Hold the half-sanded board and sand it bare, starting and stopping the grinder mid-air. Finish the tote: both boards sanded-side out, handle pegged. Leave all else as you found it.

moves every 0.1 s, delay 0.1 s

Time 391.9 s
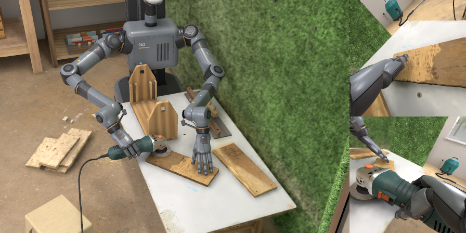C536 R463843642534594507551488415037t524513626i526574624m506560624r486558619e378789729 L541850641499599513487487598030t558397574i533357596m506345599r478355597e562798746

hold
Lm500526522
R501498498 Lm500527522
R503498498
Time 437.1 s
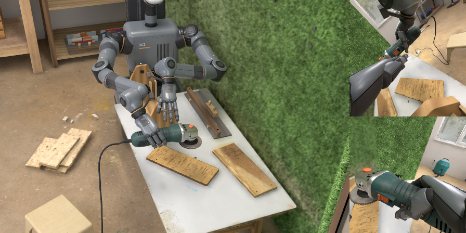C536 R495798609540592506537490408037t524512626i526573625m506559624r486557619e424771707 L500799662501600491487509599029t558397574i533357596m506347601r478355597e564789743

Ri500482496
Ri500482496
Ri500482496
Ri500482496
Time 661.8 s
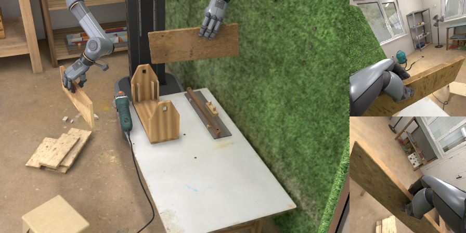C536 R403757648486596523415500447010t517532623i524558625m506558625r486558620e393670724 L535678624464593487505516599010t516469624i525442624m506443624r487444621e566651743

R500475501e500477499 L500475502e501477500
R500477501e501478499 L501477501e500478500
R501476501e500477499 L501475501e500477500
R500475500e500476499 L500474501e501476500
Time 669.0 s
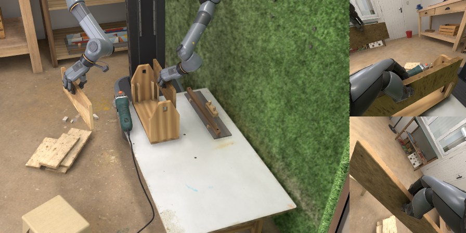C536 R403760648486596523415500447010t517531623i524558625m506557625r487557621e393672724 L499791720488588546597502523010t517469624i525442624m506443624r487444621e552700768

L500500500
R500504501e501505500 L500504501e501505500
R500512501e501513500 L500511501e502513501
R501518501e500519500 L501518500e502519501
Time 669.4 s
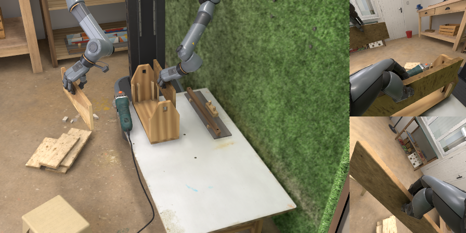C536 R403761648486596523415500447010t517531623i524558625m506557625r487557621e393673724 L499792720488588546597502523010t516469624i525442624m506443624r487444621e552700768

R501516500e500518499 L500518499e501519500
R500510500e500513500 L500512500e501513500
Re500505499
Rt502534485m500488493
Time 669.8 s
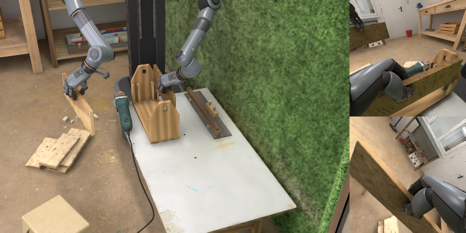C536 R403768648486596523415500447010t517531623i524558625m506557625r487557621e393680724 L499800719488588546597502523010t516469624i525442624m506443624r487444621e552708768

hold
hold
hold
R500502500e501503500 L500502500e501503500
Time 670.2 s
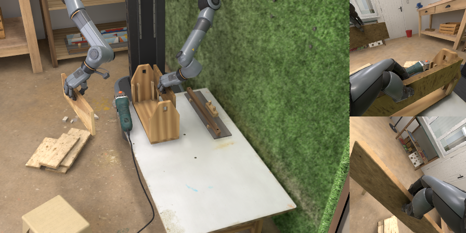C536 R403768649486596523415500447010t516531623i524557625m506558624r486558621e393680724 L499800720488588546597502523010t516469624i525442624m506443624r487444621e552708768

R500508500e501510500 L500508500e501510500
R501516500e500517500 L500516500e501518501
R500523500e501523500 L500523500e499522500
R500527500e503526500 L500528500e495523498
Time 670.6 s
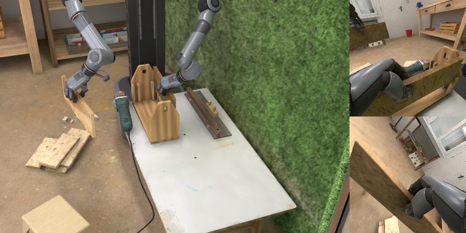C536 R403773648486596523415500447010t516531623i524557625m506558624r486558621e394685724 L499804720488588546597502523010t516469624i525442624m506443624r487444621e552712768

R500526501e503525500 L500527500e495522498
R500523501e501523500 L500523500e498522499
R500519500e500522500 L501520500t504464484m500513493r499503499e502522501
R501519500e500522500 L501520500e501522501
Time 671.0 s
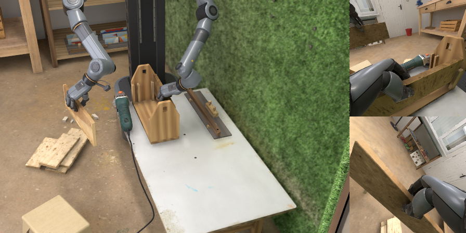C536 R403784649486596523415500447010t516531623i524558625m506558624r486558621e394695724 L499815720488588546597502523010t516469624i525442624m506443624r487444621e550722767

R501519501e500521500 L501520500e501521500
R500516501e498519500 L500517500e505521502
R499509500e497512499 L500509500e508516503
R500501500e499505499 Le504507502
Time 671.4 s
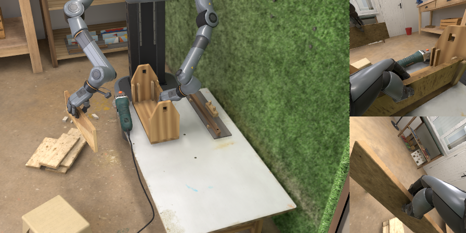C536 R403793649486596523415500447010t516531623i524557625m506558624r486558621e394705724 L499824719488588546597502523010t516469624i525442624m506443623r487444621e551731768

hold
hold
hold
hold
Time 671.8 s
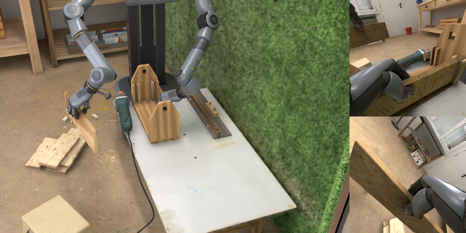C536 R403793649486596523415500447010t516531623i524557625m506558624r486558621e393706724 L499825720488588546597502523010t516469624i525442624m506443623r487444621e552733768

L500501500
L500504501500500500500t503472489i499514494m500510495r500503499
Rt504534485r500496498 Lt501490498i500505499m500504499r500501500
L500501500t500501500i500499500m500499500r500499500
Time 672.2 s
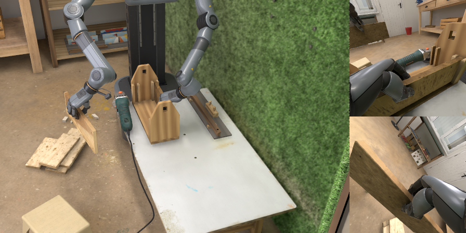C536 R403794649486596523415500447010t516531623i524557625m506558624r486558621e393706724 L499826720488588546597502523010t516469624i525442624m506443624r487444621e551733768

Lt500501500r500498500
Lt500501500i500498500m500498500r500498500
Lt500501500i500498500m500498500r500497500
Lt500505499i501494500m500494500r499493500
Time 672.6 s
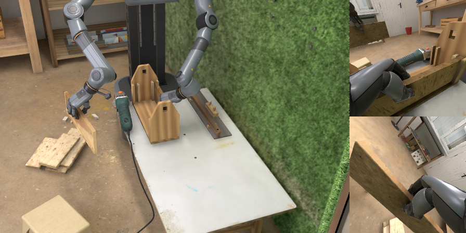C536 R403794649486596523415500447010t516531623i524558625m506558624r486558620e393706724 L499826720488588546597502523015t517472624i525440625m506442624r487443621e551733768

Lt500509499i501489500m500488500r499488500
Li501489500m500488500r499491500
Lt500505500m500491501r499490500
Lt500501500
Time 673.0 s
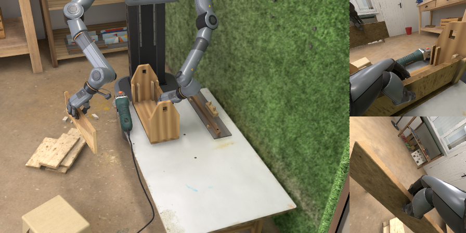C536 R403794649486596523415500447010t516531623i524558625m506558624r486558620e393706724 L499826720488588546597502523032t517479624i526430625m506431624r486432621e550733768

hold
hold
hold
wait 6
L500496500
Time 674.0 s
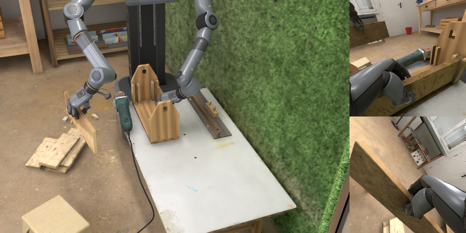C536 R403794649486596523415500447010t516531623i524558625m506558624r486558620e393706724 L499826720488588546597502523036t517480624i526427625m506427625r485427621e550733768

L498479495499501500500
L494462488499503500500
L489457477499505500500
L485462469499507499500
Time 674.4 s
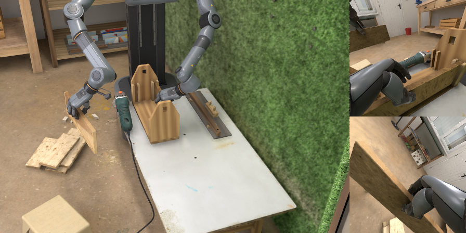C536 R403794649486596523415500447010t516531623i524558625m506558624r486558620e393706724 L498818717489588545598502521036t517480624i526427625m506427625r485427621e555732768

L482465464499508499500
L483466462498507499500
L488465462497505499500
L494465462495503500500
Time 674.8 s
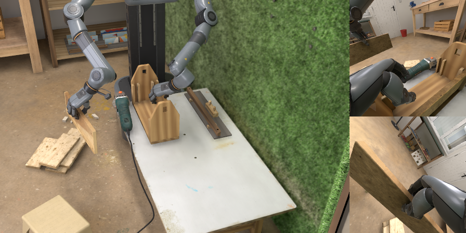C536 R403794649486596523415500447010t516531623i524558625m506558624r486558620e393706724 L492802702495589544599501511036t517480624i526427625m506427625r485426621e547724756

L500465461494500500500
L506466461493497500500
L513467462492494500500e508480488
L518468463490492500500e517485492
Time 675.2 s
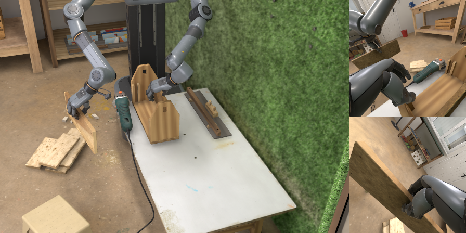C536 R403794649486596523415500447010t516531623i524558625m506558624r486558620e393706724 L491788685495593537599501510036t517480624i526427625m506427625r485426621e540714746

L522468464490491500500e520487497
L524469465489489500500
L526470465489488500500
L528471467489488501500
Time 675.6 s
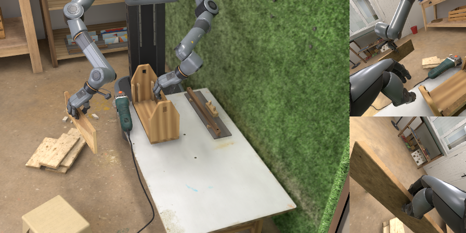C536 R403794649486596523415500447010t516531623i524558625m506558624r486558620e393706724 L500774669491597522597503523036t517480624i526427625m506427625r485426621e548708744

Rt505534485i498478489m500488494r500497499 L529471467489488501500
L528472468489487501500
L528472467489487501500
L526473469489488501500
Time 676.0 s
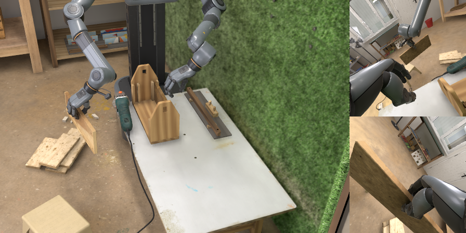C536 R403794649486596523415500447010t517531623i524557625m506558624r486558620e393706724 L512762654488599504591509539036t517480624i526427625m506427625r485426621e556705745

L517483481493493500500
L506494494
hold
hold
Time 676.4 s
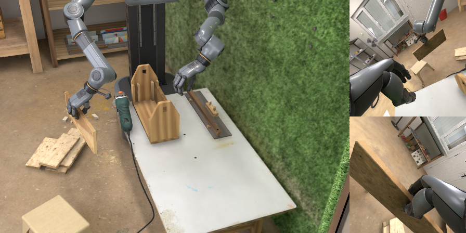C536 R403794649486596523415500447010t517531623i524557625m506558624r486558620e393706724 L519754645487599493586514548036t517480624i526427625m506427625r485426621e559702745

hold
hold
L500500501
hold
L500500501
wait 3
R500497500 L500498501e503497501
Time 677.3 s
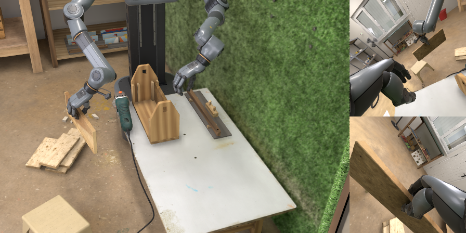C536 R403794649486596523415500447010t517531623i524557625m506558624r486558620e393706724 L519754645488599493587514548036t517480624i526427625m506427625r485426621e559702745

R500492500e501493499 L500493501e503492501
R500485500e501486499 L501486500e501486500
R500478500e500480500 L501479500e501481500
R500473501e498477500 L500474501e502479501
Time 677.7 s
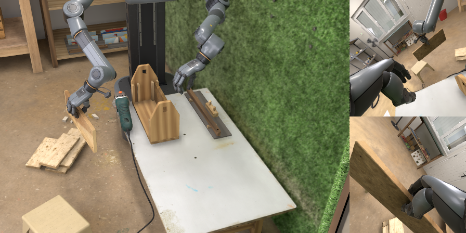C536 R403791648486596523415500447010t517531623i524557625m506558624r486558620e393703724 L519752645488599493587514548036t517480624i526427625m506427625r485426621e560699745

R500473500e499477500 L500474501e502479501
R500476500e500479500 L500478501e501480501
R501479500e501480500 L500480500e500480500
R501479500e501480500 L500480500e500480500
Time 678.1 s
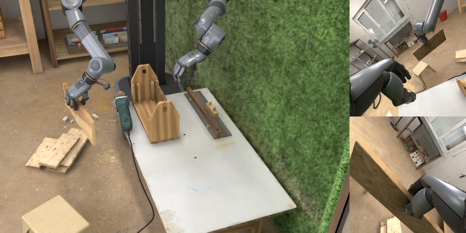C536 R403780648486596523415500447010t517531623i524557625m506558624r486558620e393693724 L519741645488599493587514548036t517480624i526427625m506427625r485426621e560690745

R501478501e501479500 L500479500e501480500
R500478501e500479500 L500480501e501480501
R500478500e500479500 L500479501e501480501
R500480500e501480500 L500481500e500481501
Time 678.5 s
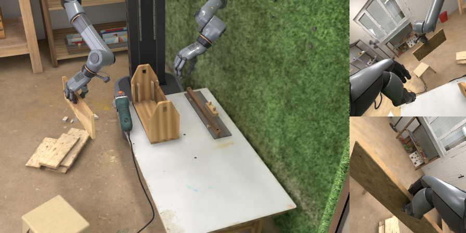C536 R403772649486596523415500447010t517531623i524557625m506557624r486558620e392685724 L519732645488599493587514548036t517480624i526427625m506427625r485426621e560681745

R500480500e501481500 L501481500e500481500
R500480500e501481500 L500481500e500481501
R500481500e502481499 L500483501e500482501
R501487501e504484499 L500488501e498484500
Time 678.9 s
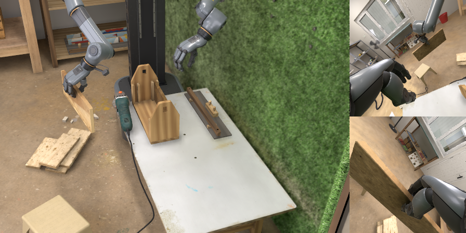C536 R403763648486596523415500447010t517531623i524557625m506558624r486558620e393676724 L519724645488599493587514548036t517480624i526427625m506427625r485426621e560673745

hold
R500498500
hold
hold
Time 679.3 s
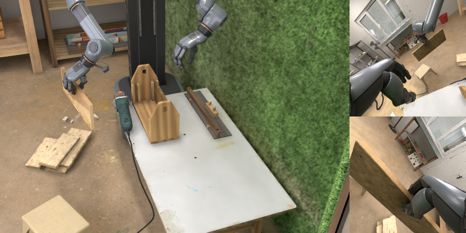C536 R403761649486596523415500447010t517531623i524557625m506557624r486558620e394673724 L519721645488599493587514548036t517480624i526427625m506427625r485426621e559669745

hold
R510509511502502494500
R520521522504504487500
R527526530505504485500
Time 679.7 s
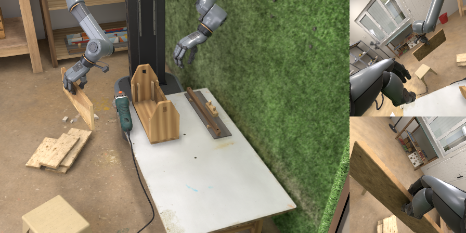C536 R405762650489596524415503448010t517531623i524557624m506558624r486558620e393673724 L519721645488599493587514548036t517480624i526427625m506427625r485426621e559669745

R528522531505504486500
R532517534504504490500
R534510536502504494500
R536505537501503498500e497506506
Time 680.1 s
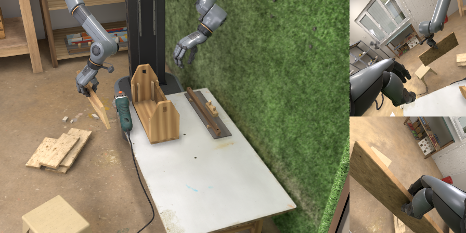C536 R418772664509595531414523455010t517531623i524557625m506557624r486557620e390678729 L519721645488599493587514548036t517480624i526427625m506427625r485426621e559669745

R537502538500503501500e501506504
R538500538500503503500e505508503
R538499539500503504500e508511503
R537497539500502505500e511512502
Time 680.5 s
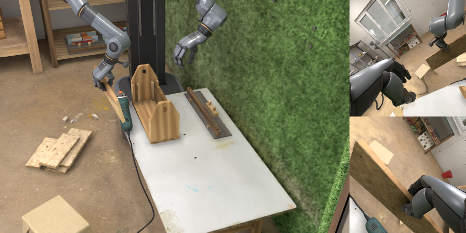C536 R433774680511595530412523459010t517531623i524557625m506557624r486558620e390681731 L519721645488599493587514548036t517480624i526427625m506427625r485426621e559669745

R537495538499502505500e515513502
R538495538499502505500e519514501
R538495538499502506500e523516501
R537495538499503507500e526517502
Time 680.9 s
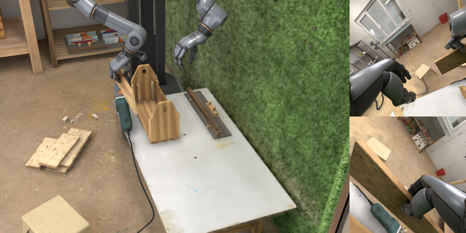C536 R449773697504596528409515461010t517531623i524557624m506557624r486557620e397687732 L519721645488599493587514548036t517480624i526427625m506427625r485426621e559668745

R538495538499503506500e529517503
R538495538499502506500e532517504
R535495536499502506500e532514504
R522496523
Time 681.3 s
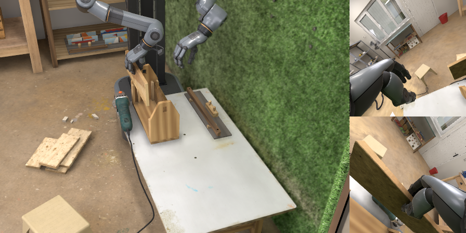C536 R465771713496596526407506465010t517531623i524557624m506557624r486557620e409694734 L519721645488599493587514548036t517480624i526427625m506427625r485426621e559669745

hold
hold
hold
R501507498504500501500
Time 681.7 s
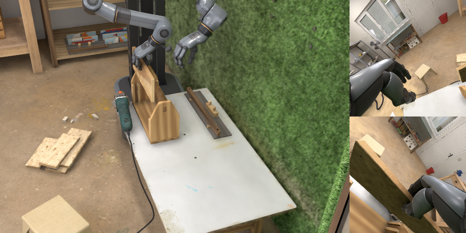C536 R470770719493596526406502466010t517531623i524557624m506557624r486557620e414696734 L519721645488599493587514548036t517480624i526427625m506427625r485426621e559669745

R502515496507501501500
R502518496507501501500
R501518497505500501500
R500518499t503534485
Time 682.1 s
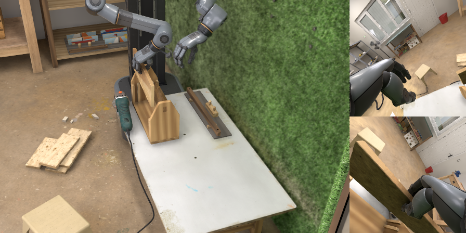C536 R471776718492594533406504467010t517531623i524557624m506557624r486557620e418697735 L519721645488599493587514548036t517480624i526427625m506427625r485426621e559669745

R500517499
R500510498
R502503497
R502500496
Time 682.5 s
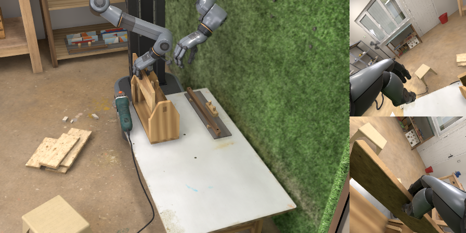C536 R471783717491593535406504466010t517531623i524557624m506558624r486558620e422698736 L519721645488599493587514548036t517480624i526427625m506427625r485426621e559669745

R502501496
R500505497497500499500
R500509500495500498500
R499512504494500498500
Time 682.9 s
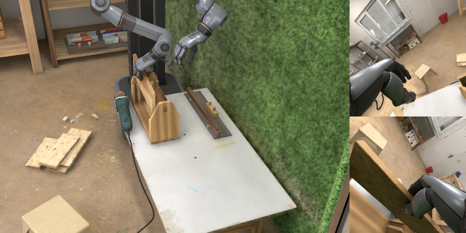C536 R471784717492594534406504466010t516531623i524557624m506558624r486558620e423698736 L519721645488599493587514548036t517480624i526427625m506427625r485426621e559669745

R499512504494500498500e497502503
R499512503e500501502
R499511501e503502502
R499507501e502502502
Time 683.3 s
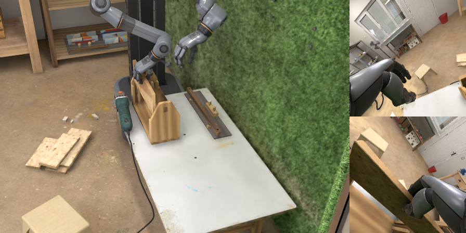C536 R471790718494596527406504466010t516531623i524557624m506558624r486558620e422700737 L519721645488599493587514548036t517480624i526427625m506427625r485426621e559669745

hold
hold
hold
hold
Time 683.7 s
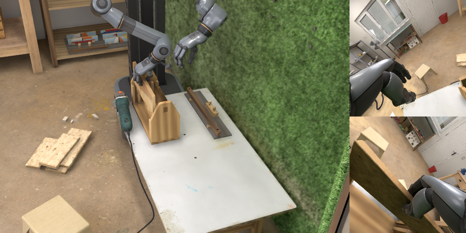C536 R471792718494596527406504466010t516531623i524557624m506558624r486558620e423700738 L519721645488599493587514548036t517480624i526427625m506427625r485426621e559669745

R501502500
R501505500
R500507500
R500508500
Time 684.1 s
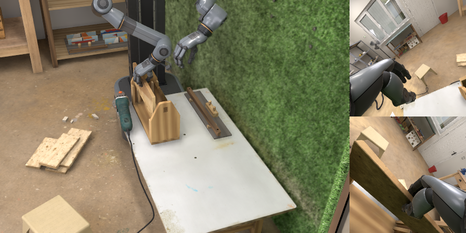C536 R471794718494596527406504466010t516531623i524557624m506558624r486558620e424701738 L519721645488599493587514548036t517480624i526427625m506427625r485426621e559669745

R500509500
R500509500
R500509500t505534485r500497499
R500508500
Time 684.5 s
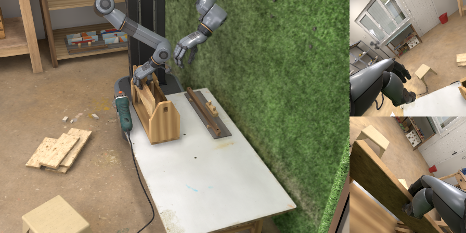C536 R471798718494596527406504466010t516531623i524557624m506558624r486558620e426701740 L519721645488599493587514548036t517480624i526427625m506427625r485426621e559669745

R501504500
hold
R500499500
hold
R500499500500501499500 L500500500
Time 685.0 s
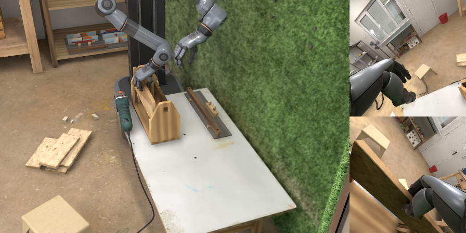C536 R471800718494596527406504466010t517531623i524557624m506558624r486558620e428702740 L519721645488599493587514548036t517480624i526427625m506427625r485426621e559669745

R500503500e499502498 L500504500e501505501
R500510500500500500500e500510498 L500511500e501512501
R500517500e500518499 L500519500e501519501
R500523500e501522501 L500524500e500523500
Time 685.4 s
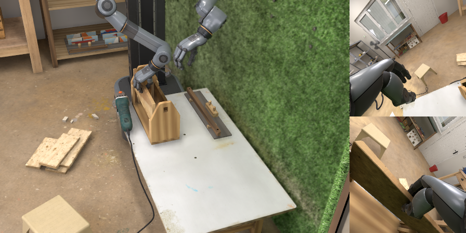C536 R471803718494596527406504467010t517531623i524557624m506558624r486558620e428704740 L519725645488599493587514548036t517480624i526427625m506427625r485426621e559671745

R500526500e503523502 L500527500e499524500
R501525500e502522501 L500525500e499523500
R501521500e500521500 L500522500e500522500
R500520500e499521499 L500520500e501522501
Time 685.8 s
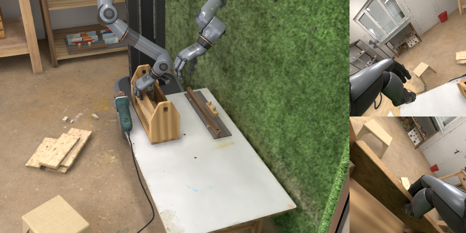C536 R471815718494596527406504467010t517531623i524557624m506558624r486558620e429714741 L519736645488599493587514548036t517480624i526427625m506427625r485426621e559681745

R500520500e498521500 L500520500e501522501
R500520500e499522500 L500521500e501522501
R500516500e496521499 L500518500e502522501
R500510500e495516497 L500511500e503517501
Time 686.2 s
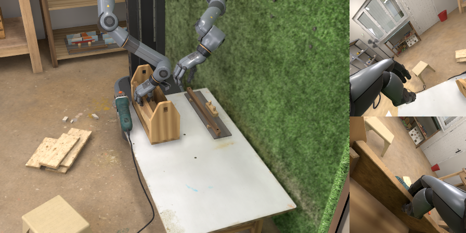C536 R471824718494596527406504467010t517531623i524557624m506558624r486558620e429723741 L519745645488599493587514548036t517480624i526427625m506427625r485426621e559690745

Re498507498 Le503507501
hold
hold
hold
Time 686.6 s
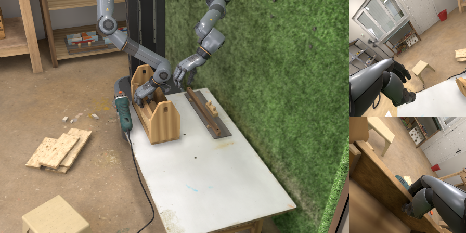C536 R471825718494596527406504467010t517531623i524557624m506558624r486558620e428727740 L519746645488599493587514548036t517480624i526427625m506427625r485426621e560694745

hold
R500501500
R500504500t504526490i499483493m500491496
Rt501509498i500494498m500497499r500499500
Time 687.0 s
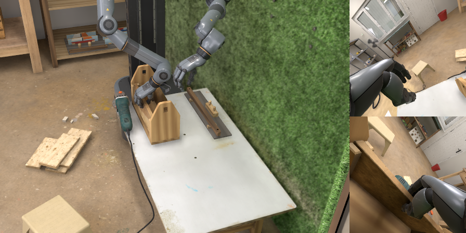C536 R471826718494596527406504467010t517531623i524557624m506558624r486558620e428727740 L519747645488599493587514548036t517480624i526427625m506427625r485426621e559694745

Rt500499500i500501500m500501500r500501500
R500502501t500499500i500501500m500501500r500502500
Rt500499500i500502500m500502500r500502500
Rt500499500i500502500m500502500r500503500
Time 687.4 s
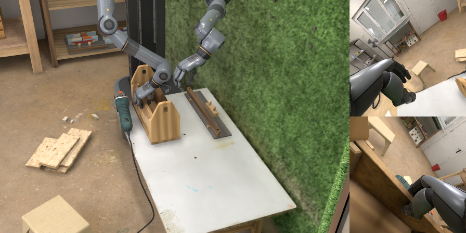C536 R471826718494596527406504467014t516529624i525559625m506559625r486559621e428728740 L519747645488599493587514548036t517480624i526427625m506427625r485426621e559694745

Rt500496500i501507500m500507500r499506500
R500500500t500490500i501513500m500512500r499510500
Rt500492500m500512500r499511500
hold
